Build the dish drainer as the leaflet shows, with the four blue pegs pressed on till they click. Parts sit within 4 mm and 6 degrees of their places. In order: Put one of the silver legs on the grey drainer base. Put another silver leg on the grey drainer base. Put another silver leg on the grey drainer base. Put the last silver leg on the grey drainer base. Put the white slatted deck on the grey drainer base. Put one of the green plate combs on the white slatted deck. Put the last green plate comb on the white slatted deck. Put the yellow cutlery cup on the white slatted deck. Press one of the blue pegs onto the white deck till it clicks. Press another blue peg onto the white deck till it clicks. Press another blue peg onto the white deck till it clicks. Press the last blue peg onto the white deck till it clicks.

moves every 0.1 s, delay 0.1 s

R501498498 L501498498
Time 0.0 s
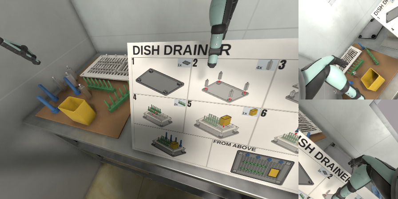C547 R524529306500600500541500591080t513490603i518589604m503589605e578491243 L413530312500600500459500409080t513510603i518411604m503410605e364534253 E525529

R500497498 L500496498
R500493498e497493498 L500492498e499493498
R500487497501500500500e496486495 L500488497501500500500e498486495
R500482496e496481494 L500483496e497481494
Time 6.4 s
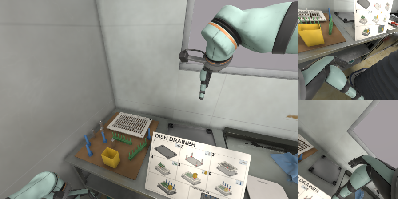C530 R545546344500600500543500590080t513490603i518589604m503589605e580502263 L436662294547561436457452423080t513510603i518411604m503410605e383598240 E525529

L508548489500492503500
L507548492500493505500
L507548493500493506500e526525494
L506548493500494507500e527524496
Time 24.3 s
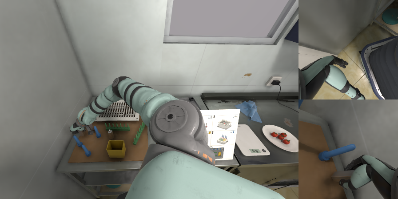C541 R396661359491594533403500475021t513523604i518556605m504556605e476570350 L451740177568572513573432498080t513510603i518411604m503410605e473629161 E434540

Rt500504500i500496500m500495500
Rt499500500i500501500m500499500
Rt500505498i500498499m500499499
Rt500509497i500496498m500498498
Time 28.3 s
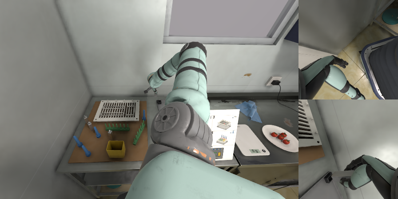C540 R518635431533594508477499597016t513525604i518554605m503554605e537542360 L451741177568573513573432498080t513510603i518411604m503410605e472629161 E434540

R520531526501508499500
R511536517502505499500
R506533508
R502524502
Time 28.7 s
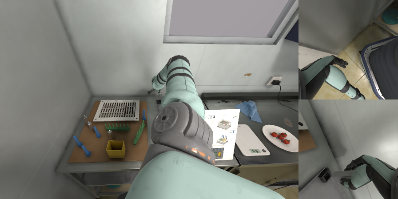C541 R525650439534594506487499599016t513525604i518554605m503554605e528556363 L451740177568573513573432498080t513510603i518411604m503410605e472629161 E434540

R500512499
R499503498
hold
hold
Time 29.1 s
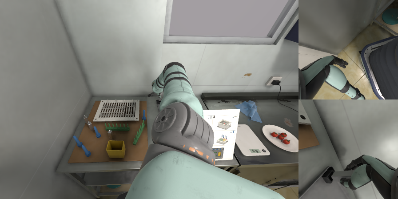C541 R525653439535594506486498599016t513525604i518554605m503554605e526560363 L451740177568573513573432498080t513510603i518411604m503410605e472629161 E434540

hold
hold
R498499500
hold
R499498499
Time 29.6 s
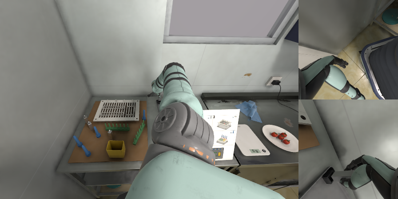C541 R524653439535594506486498599016t513525604i518554605m503554605e526560363 L451740177568573513573432498080t513510603i518411604m503410605e472629161 E434540

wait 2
R500499499
R501500499501500499500
R501501498
R501502498501500499500
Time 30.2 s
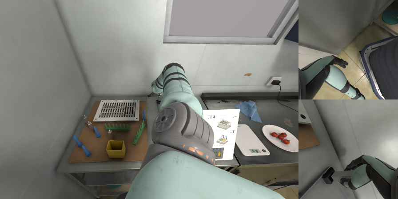C541 R525654439536593507486498599016t513525604i518554605m503554605e526561363 L451740177568573513573432498080t513510603i518411604m503410605e472629161 E434540

R500504499
R500506499501500500500
R500506499
R500507499
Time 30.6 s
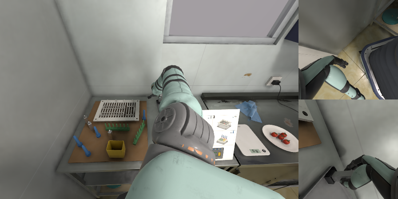C541 R525657439536593508486497599016t513525604i518554605m503554605e525563363 L451740177568573513573432498080t513510603i518411604m503410605e472629161 E434540

R500507499
R500507499
R500507499
R500506499
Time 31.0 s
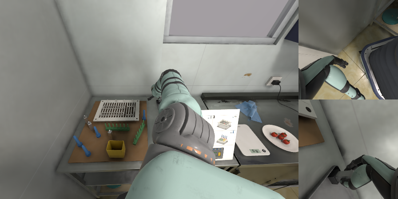C541 R525661439536593508486497599016t513525604i518554605m503554605e523568362 L451740177568573513573432498080t513510603i518411604m503410605e472629161 E434540

R500503499
hold
hold
Rt500504499i500497499m500498499
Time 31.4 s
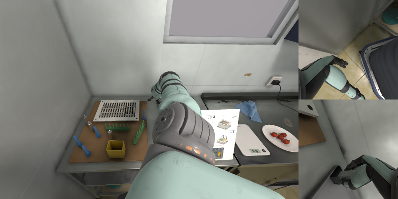C540 R525662440536593508486497599016t513525604i518554605m503554605e523570362 L451740177568573513573432498080t513510603i518411604m503410605e472629161 E434540

Rt501500500i500499500m500499500
Rt500499500i500501500m500501500
Rt500499500i500502500m500502500
Rt500498500i500503500m500503500
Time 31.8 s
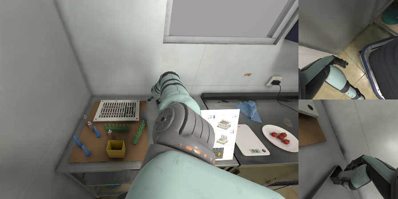C541 R525663439536593508486497599019t513524604i518555605m503555605e523570362 L451740177568573513573432498080t513510603i518411604m503410605e472629161 E434540

Rt500497500i500503500m500503500
Rt500491500i500509500m500509500
Rt500491500
hold
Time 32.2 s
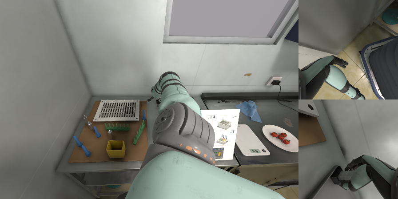C541 R525663439536593508486497599030t513518604i518561605m503561605e523570362 L451740177568573513573432498080t513510603i518411604m503410605e472629161 E434540

Rm500503500
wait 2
Ri500501500
R500497499
hold
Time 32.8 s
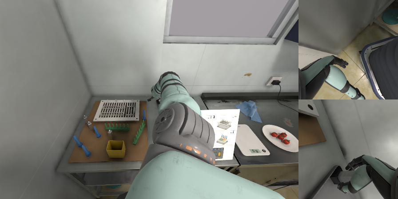C541 R525663439536593508486497599039t512514604i518565605m503566605e523570362 L451740177568573513573432498080t513510603i518411604m503410605e472629161 E434540

hold
hold
R500487499
R499474498
R495462496e511462503
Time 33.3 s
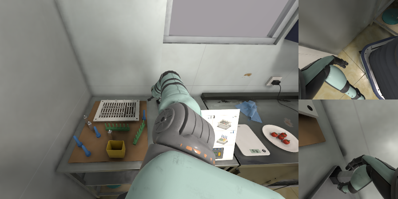C541 R525659439536593508486497599040t512513604i518566605m503566605e525564363 L451740177568573513573432498080t513510603i518411604m503410605e472629161 E434540

R489456493e511457501
R477461487499499501500
R465470482498497502500
R457482480498495503500
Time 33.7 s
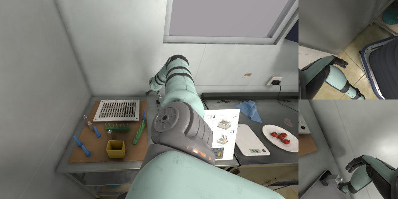C541 R517643436535593509485497599040t512513604i518566605m503566605e529548363 L451740177568573513573432498080t513510603i518411604m503410605e472629161 E434540

R452492479497495504500
R451497478497495504500
R451498477498494504500
R452498477498494504500
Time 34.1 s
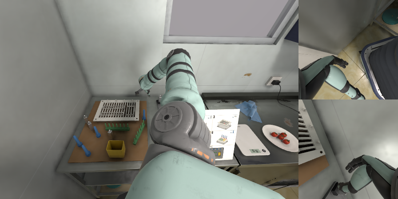C541 R496640427529595508477499597040t512513604i518566605m503566605e527546363 L451740177568573513573432498080t513510603i518411604m503410605e473629161 E434540

R453498477497494505500
R452498477497494505500
R452498478498494504500
R453499478498493504500e479503502
